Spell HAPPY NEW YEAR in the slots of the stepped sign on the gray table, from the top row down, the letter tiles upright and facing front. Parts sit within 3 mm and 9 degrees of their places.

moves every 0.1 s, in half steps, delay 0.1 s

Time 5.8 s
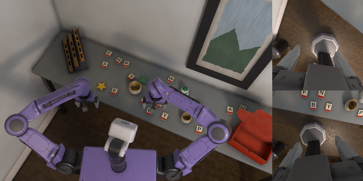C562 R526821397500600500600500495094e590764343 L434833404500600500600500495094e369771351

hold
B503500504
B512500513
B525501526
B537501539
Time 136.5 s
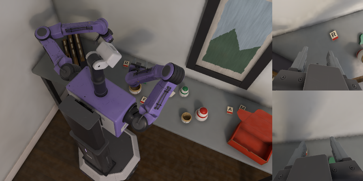C562 R513850492525543587595508469067e546764413 L460853527519597514566498425054e367802504

R635508465489536515500 L571590461494454505500
R635510463490536517500 L571592463492454505500e607488544
R633514461490536517500 L569592463492454505500e614498539
R631516459489536515500 L565594466492454505500e614508533
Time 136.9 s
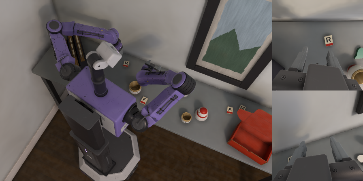C562 R535851486538551577585514449067e558766401 L472868521512598515583498445054e383797512

R631518457487538515500 L557590470494454505500
R630518455487538515500 L548582475494456505500
R628520454489538515500 L533564483496466502500
R626522452489536515500e526522439 L517546490
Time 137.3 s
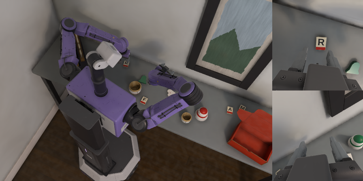C562 R557854480547560564571517432067e565768389 L482884516504599513595500469054e402798517

R626524450489536515500e525524443 L506524497498490500500
R626522448489536515500e521524448 L502510500
R626524448489536515500e518522456 L500502500
R623526446489536515500e515520464
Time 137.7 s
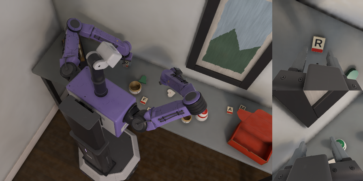C562 R579858471554568550554518418067e569772379 L484890515502599512598500478054e407800517

R623528444487536515500e513522473
R621528442487538515500
R621530440487538515500
R619530440489536515500
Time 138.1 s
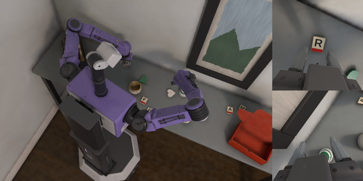C562 R597862464556575536536517408067e572776373 L484890515502599512598500478054e407800517

R619532438489536515500
R619532436489536515500
R616536435489536515500
R614538433489536515500
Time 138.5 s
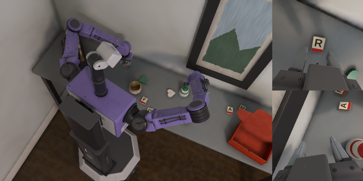C562 R619868452554583517512512401067e574780373 L484890515503599512598500478054e407800517

R612540433489536515500
R612542431489536515500
R610546431489534515500
R604550432491532513500
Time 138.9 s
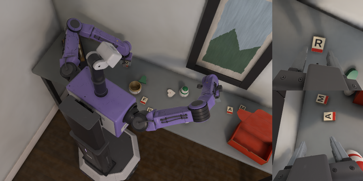C562 R639875441547588501490506401067e577786376 L484890515503599512598500478054e407800517

R592554437493524509500
R577554446
R553548463498506500500
R530538479
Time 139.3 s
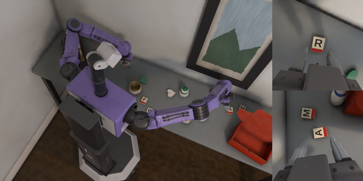C562 R653883431541591490475501403067e579797382 L484890515503599512598500478054e407800517

R513524491
hold
hold
hold
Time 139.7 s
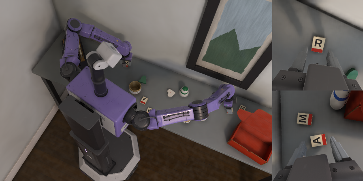C562 R659889427541591489474500403067e580801384 L484890515502599512598500478054e407800517

R500512500
R502524500
R504534500
R504536500
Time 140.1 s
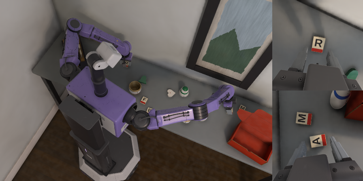C562 R659891427541591489474500403067e580802384 L484890515502599512598500478054e407800517

R504530498
R502522498
R502510500500500500500
hold
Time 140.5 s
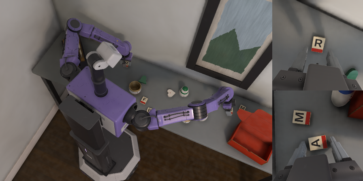C562 R660896427541591489474500403067e580806386 L484890515502599512598500478054e407800517

hold
R500500500500500500460
R500500500500500500460
R500500500500500500460
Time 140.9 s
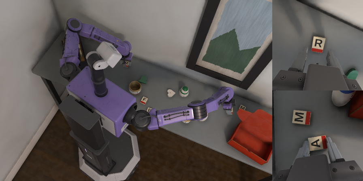C562 R660896427541591489474500403048e580807386 L484890515502599512598500478054e407800517

R500500500500500500490
R498498500500500500490
R498488500500500500490
R494474501500502500500
R484450505500512500500
R469430513500524500500
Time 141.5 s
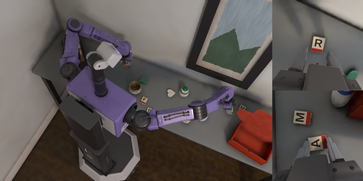C562 R660894427541591489473500404048e580805386 L484890515502599512598500478054e407800517

R444418525500534500500
R419418538498542500500
R398428544498546502500
R386442543498548502500
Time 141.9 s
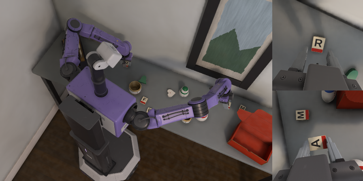C562 R650881432538591482456501410048e579796385 L484890515502599512598500478054e407800517

R379454542498548502500
R373464538500548500500
R371472536500548500500
R367478533500548502500
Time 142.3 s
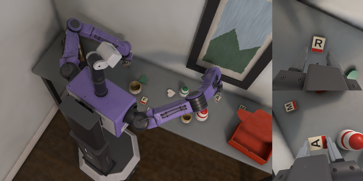C562 R630874439532591472433500426048e575786389 L484890515502599512598500478054e407800517

R364484529498548502500
R362488527498548502500
R362494523498548502500
R363496519500548502500
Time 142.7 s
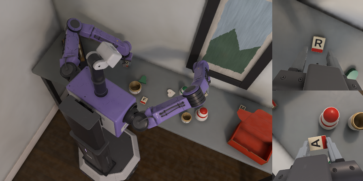C562 R608871443523591464416500446048e571781393 L484890515502599512598500478054e407800517

R361502515500548502500
R360506511500548500500
R360512507500548502500e488492519
R362516503500548502500e492498517
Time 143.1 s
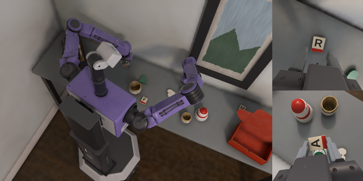C562 R585871446513591460404501471048e569778396 L484890515502599512598500478054e407800517

R361520501500548502500
R363526499500548502500
R365534495500548502500
R368542490500548502500
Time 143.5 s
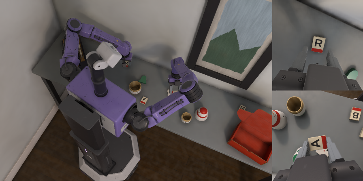C562 R563874446501591458400500498048e568778399 L484890515502599512598500478054e407800517

R372552488500548502500
R380564485500546502500
R404576487500544502500
R431582489500540502500
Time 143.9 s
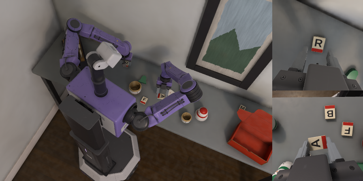C562 R542883444490591459403501524048e569783402 L484890515502599512598500478054e407800517

R461572494500528502500
R482556496500516502500
R494534499
R500520500
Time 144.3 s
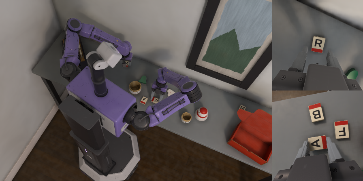C562 R536894443484590461408500538048e571791405 L484890515502599512598500478054e407800517

hold
hold
hold
hold
R498500500500500500514
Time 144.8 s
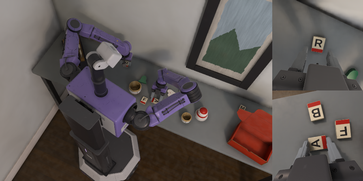C562 R536896443483590461408500539048e571793405 L484890515502599512598500478054e407800517

hold
hold
hold
R500498500500500500493
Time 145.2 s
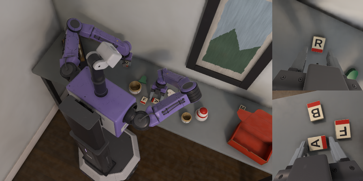C562 R536896443483590461408500539062e571793405 L484890515502599512598500478054e407800517

hold
R502494502502500500500
R502492502504498502500
R502488502510490503500
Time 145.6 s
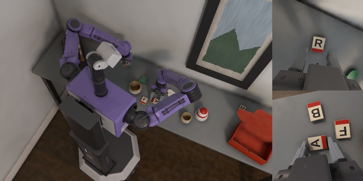C562 R536896443483591461408499539055e571793405 L484890515502599512598500478054e407800517

R500484502521482508500
R500482500529474511500
R500482496533470513500
R501482494535468513500
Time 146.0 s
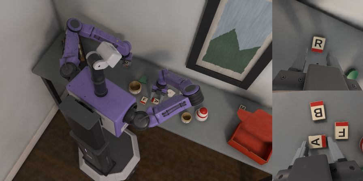C562 R536893443482594471405491529055e573791400 L484890515503599512598500478054e407800517

R499484494536468515500
R499482494536468515500
R499482494536468515500
R501482492536468515500
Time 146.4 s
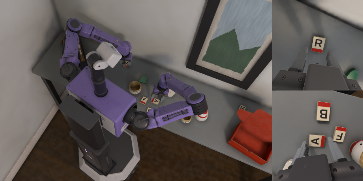C562 R536890442479597487402479507055e577791388 L484890515503599512598500478054e407800517

R501484492536466515500
R501484492536466515500
R501484492536468515500
R501484492535468513500
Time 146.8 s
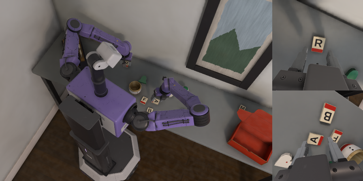C562 R536888441472596500405473486055e579793374 L484890515503599512598500478054e407800517

R501484492535468513500
R501484492535468513500
R503484494536468515500
R505484493536468515500
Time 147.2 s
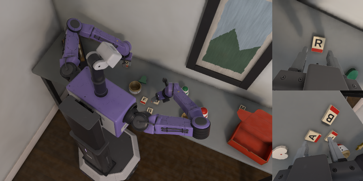C562 R537885440462591516413471460055e579799359 L484890515503599512598500478054e407800517

R505484493536468515500
R508486495536468515500
R510492497536468515500
R512498501536468515500
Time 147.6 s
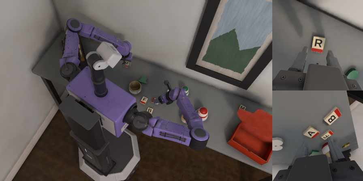C562 R537882439451583526425474439055e577807348 L484890515503599512598500478054e407800517

R513506505536466515500
R511510509536466515500
R509514509535466513500
R505514510537468513500
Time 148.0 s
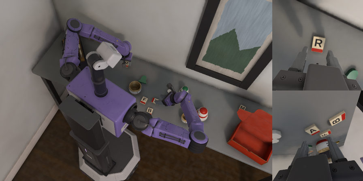C562 R539883440438572531440483422055e576810345 L484890515502599512598500478054e407800517

R503516508538468515500
R501516506533472513500
R498514504527478509500
R498512504517484506500
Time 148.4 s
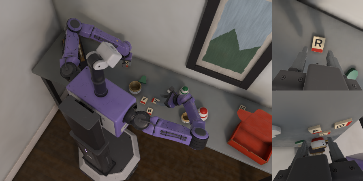C562 R540886441427560533456496410055e578810350 L484890515502599512598500478054e407800517

R498508502
R498506500
hold
hold
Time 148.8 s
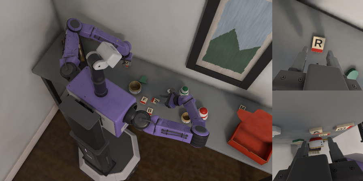C562 R540887441424557532461500408055e579811353 L484890515502599512598500478054e407800517

hold
R496512502 L500512500
R492524505 L500524502
R488534505502500500500 L500536502502502500500
R488536505 L500536502
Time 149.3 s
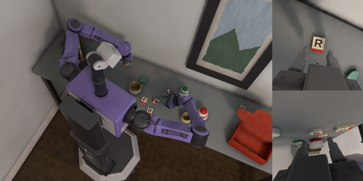C562 R539889441424557532461500408055e579811354 L484891515502599512598500478054e407801518

R490530503 L500530500
R492522503 L500522500
hold
hold
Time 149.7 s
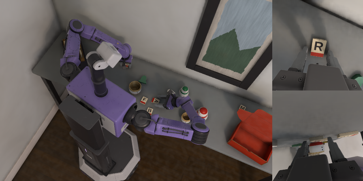C562 R537894442424557532461500408055e580813357 L484897515503599513597500477054e409803518

hold
R500500500500502500460 L498500500500500498460
R500500500500502500460 L498500500500500500460
R500500500500500500460 L500500500500500500460
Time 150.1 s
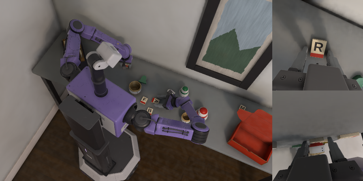C562 R537895442424557532461501408049e580813358 L484897515503599513597500477048e409803518

R500500500500500500490 L500500500500500500490
R500498500500500500490 L500498500500500500490
R502492500500500500490 L500490500500500500490e492502501
R506482497498500498500 L500476496
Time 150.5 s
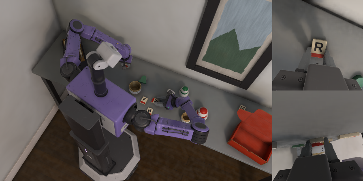C562 R537895442425557533461501408035e580813357 L484897515503599513597500477035e409803518

R518464494495502490500 L507454485
R533448491488504483500 L513436471
R553436491484506475500 L526418451e513458493
R567434490479506470500 L536410434500502500500
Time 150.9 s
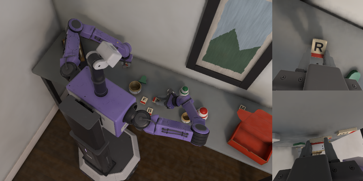C562 R540890442427561532460500409035e579811354 L485891513503599513597500478035e408800518

R577434491477506466500 L541406426
R583436490476506464500 L545408421
R585436490474508462500 L545410419500502500500e550442477
R587438490474508462500 L546412417e552444473
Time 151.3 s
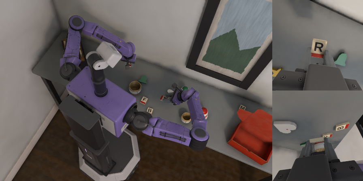C562 R552879440441576526456497410035e577807348 L491876502503599513597500477035e414791515

R588438492474508462500 L546412415500502500500e553444469
R588438492474506462500 L546414415500502500500e555444465
R582442492476506462500 L546414415e555444461
R572448493476508464500 L546416417500502500500e552448457
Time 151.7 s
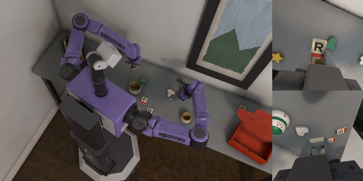C562 R566869438460590517451494413035e576802348 L499861488503599513597500476035e423782510

R552460495479506468500 L543422422500502500500e548452455
R536470499481506474500 L540430430e542460458
Re498468518 L529448447500502498500
R508492501 L521464464
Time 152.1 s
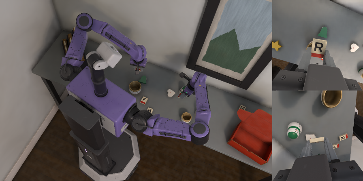C562 R575862437476597507447493416035e576795352 L506849476503599514597500475035e431773503

L510482481
L503492492500502500500
hold
L500500500
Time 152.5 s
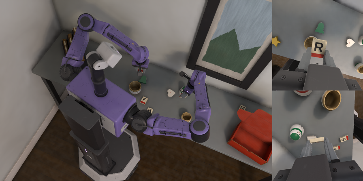C562 R577860438481598504446493416035e576793353 L509843470504599513597499474035e434771500

hold
hold
B497500502
B490500510
B478500522
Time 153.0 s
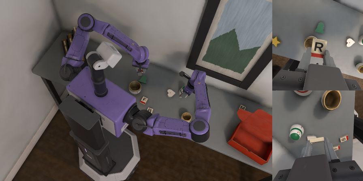C562 R577860438481598504446493416035e576793353 L509843470504599513596500474035e434771500

B466499534
R494494497 L492496497 B456498544
B447498553
R498498500 B439497559
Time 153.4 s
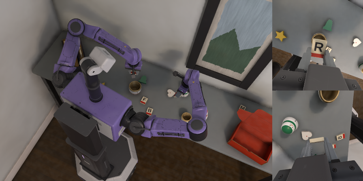C562 R566861439481598502454493412035e572793355 L495843465503599514598500482035e418771488

L500500498500498500500 B434496565
R498498498 L498498496 B431496569
L498498498 B431496569
B432496568
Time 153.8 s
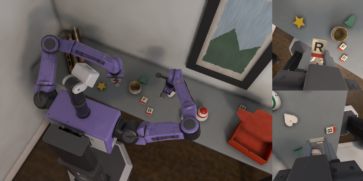C562 R542860437481598499470493405035e564792355 L468843449500599514600499501035e387770458

B435496566
B440496559
R502502500 B447497552
B457498542
